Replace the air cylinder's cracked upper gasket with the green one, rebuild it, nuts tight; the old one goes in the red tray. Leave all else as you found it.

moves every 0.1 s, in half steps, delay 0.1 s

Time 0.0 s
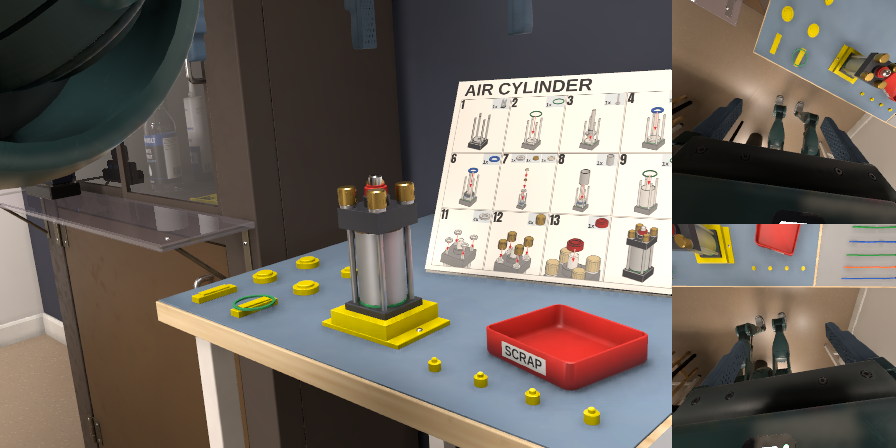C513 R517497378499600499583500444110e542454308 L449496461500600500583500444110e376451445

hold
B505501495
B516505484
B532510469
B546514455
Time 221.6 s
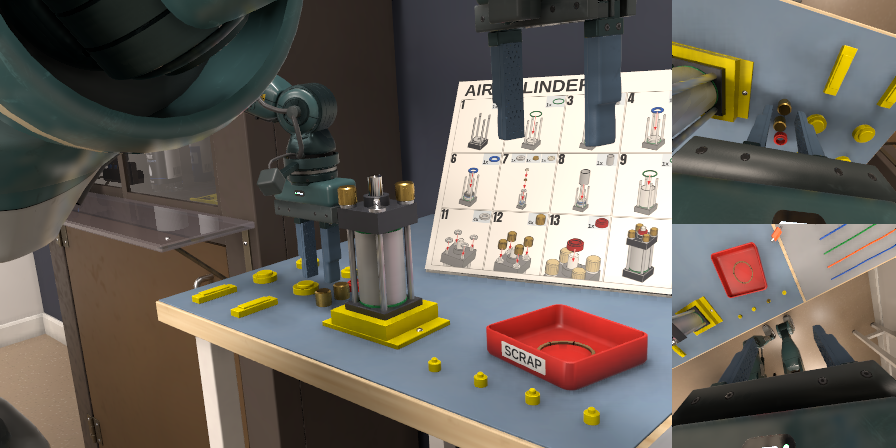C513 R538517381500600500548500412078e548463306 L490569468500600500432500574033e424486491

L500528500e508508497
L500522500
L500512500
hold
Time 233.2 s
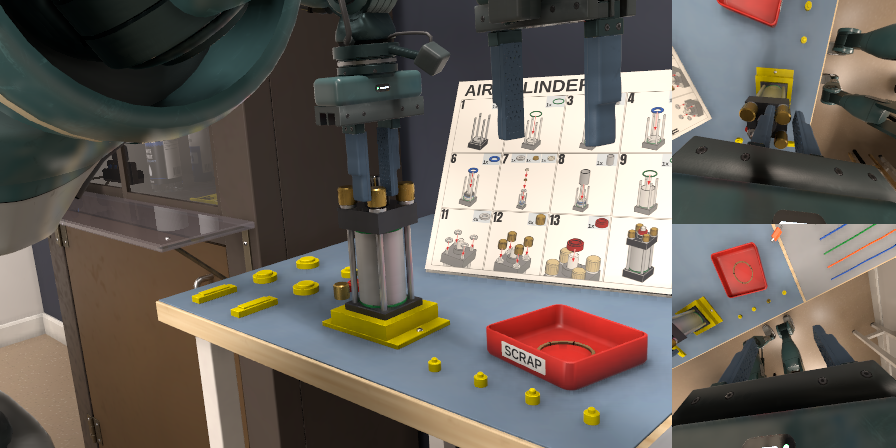C513 R538517381500600500548500412078e548462306 L508537437500600500421500439027e446463476

hold
L502500501500500500494
hold
L500500500500500500494
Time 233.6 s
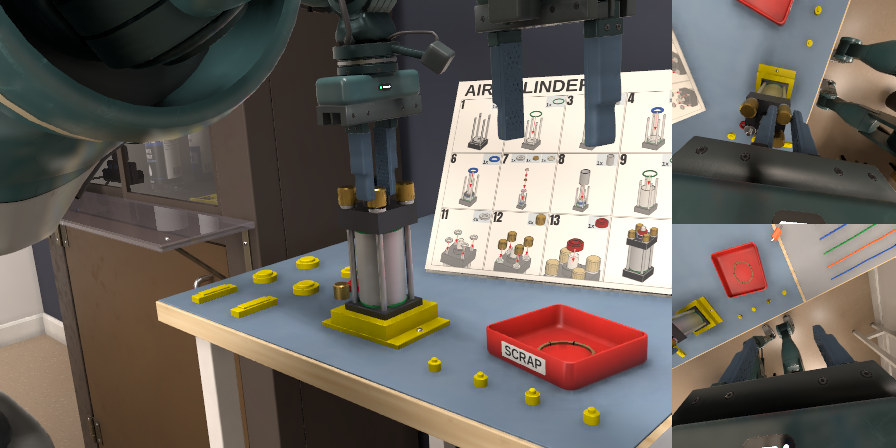C513 R538517381500600500548500412078e548462306 L508537438500600500424500435021e446462476

hold
L498500499500500500494
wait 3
L500500500500546500500
L500500500499592502500
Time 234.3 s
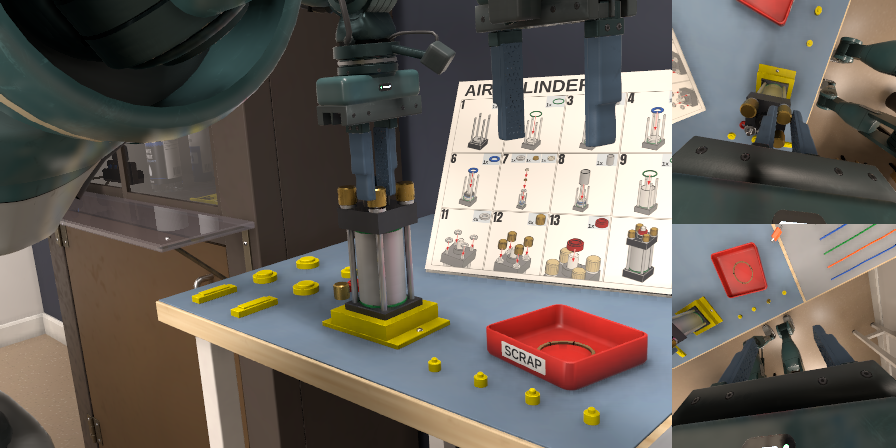C513 R538517381500600500548500412078e548462306 L508537437500600500424500435020e446462476

L500500500499616502500
L500500500500616500500
L500500500500616500500
L500502500500616500500
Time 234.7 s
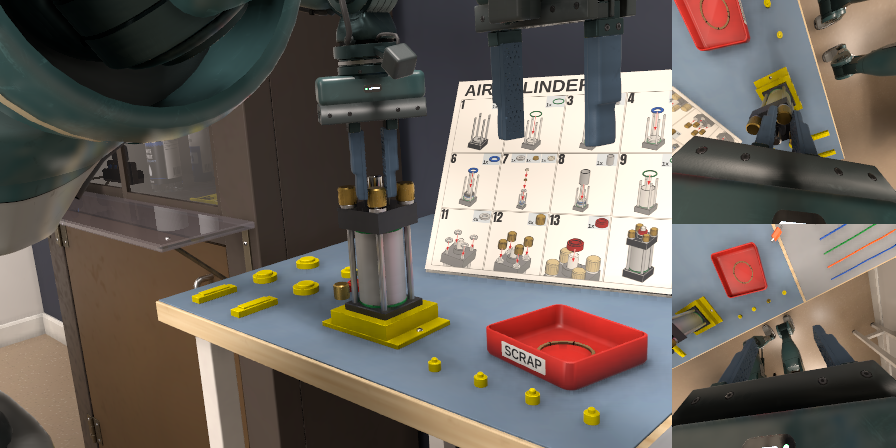C513 R538517381500600500548500412078e548462306 L508537437500600500400500502020e446466477

L500502500500616500500e499506502
L500502500500616500500
L500502500500616500500
L500502500499616502500
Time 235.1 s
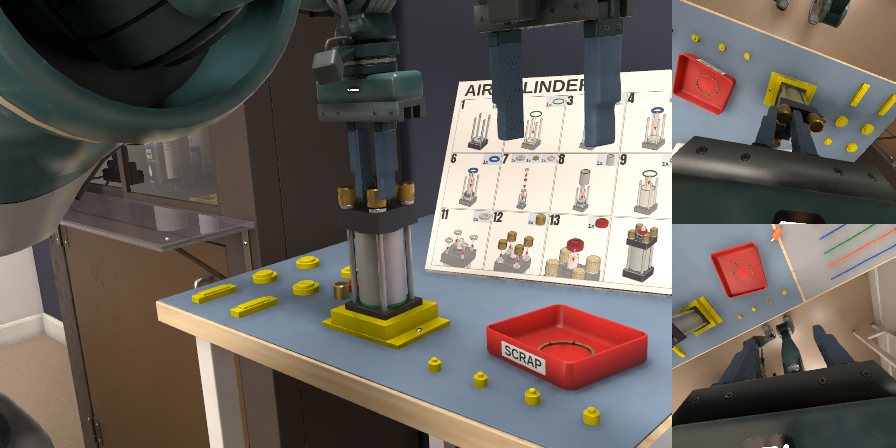C513 R538517381500600500548500412078e548462306 L508537437500600500434500575020e446468478

L501502498501616503500
L503502499502616501500
L503502499500616500500
L500502500498616499500
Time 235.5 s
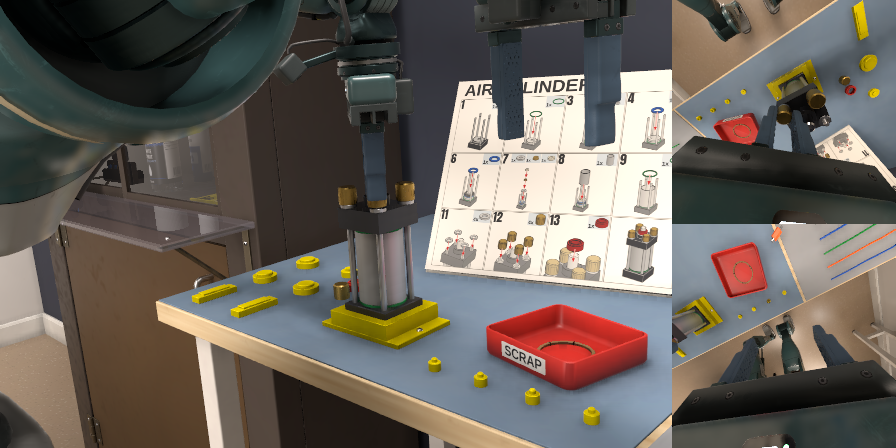C513 R538517381500600500548500412078e548462306 L508537437500600501510499599020e446471479

L501502498499616502500
L501502498499616502500
L501502498499616502500
L501502498498616499500
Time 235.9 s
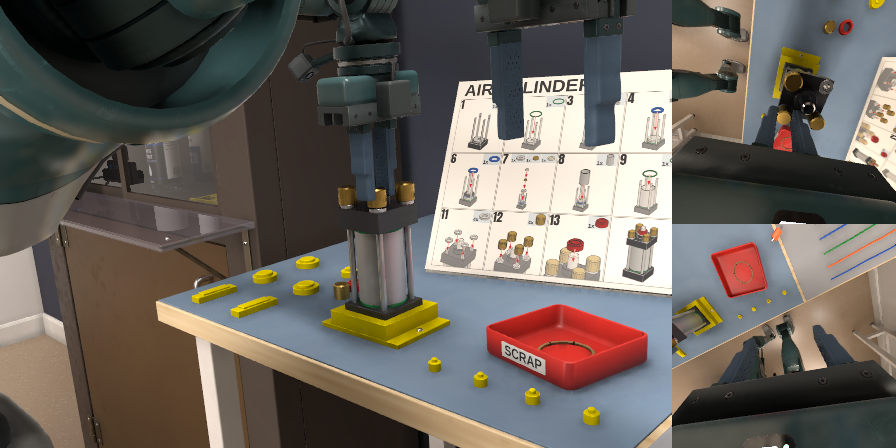C513 R538517381500600500548500412078e548462306 L508537437500600501580500560020e446473479

L501502498500616500500e503504499
L501502498499616502500
L501502498499616502500
L501502498499616502500
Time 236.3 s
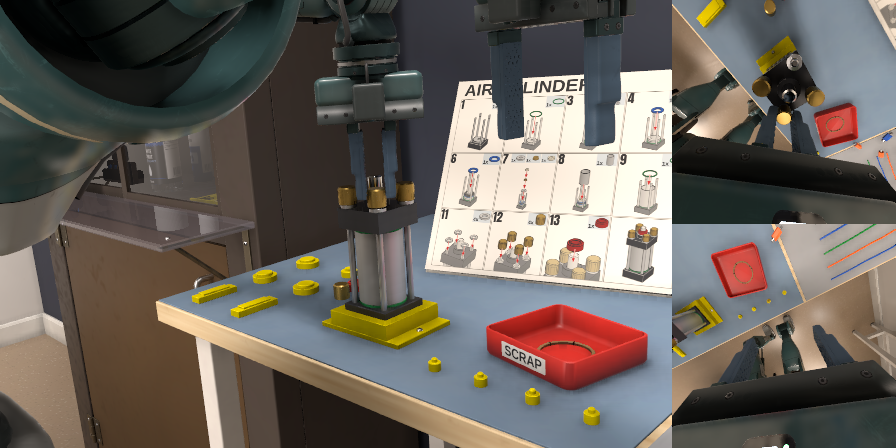C513 R538517381500600500548500412078e548462306 L508537437500600501598500481020e446475479

L501502498499616502500
L501502498499616502500
L501502498499616502500
L501502498500616500500
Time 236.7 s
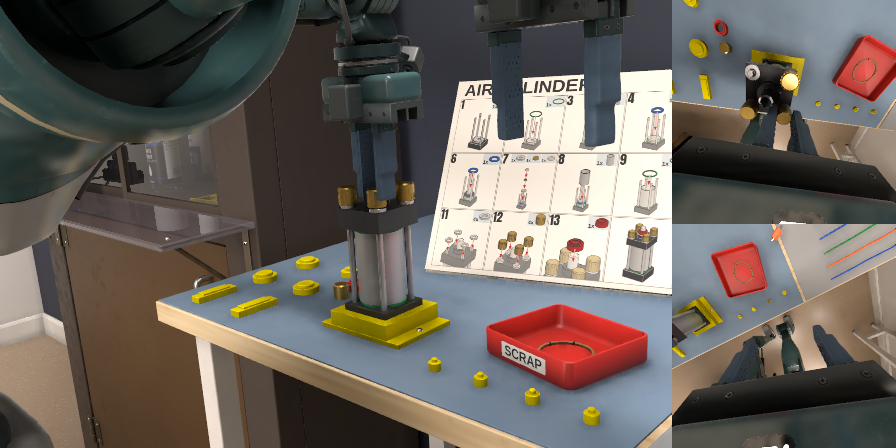C513 R538517381500600500548500412078e548462306 L508537437500600500553500415020e446477480

L501502498500616500500
L501502498500610500510e500502500
L500502500499572502506
hold
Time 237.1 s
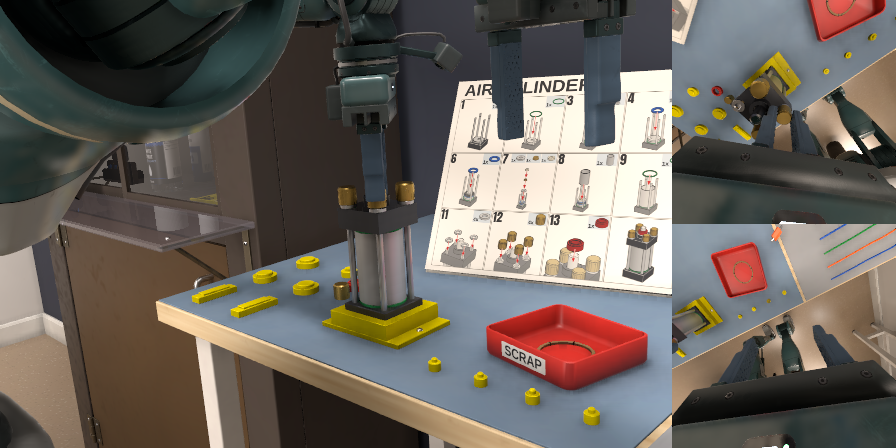C513 R538517381500600500548500412078e548462306 L508537437500600500475500403024e446478480

L500500500500504500500
L500500500501492498500
L500498500501454498500
L500498500500412500500
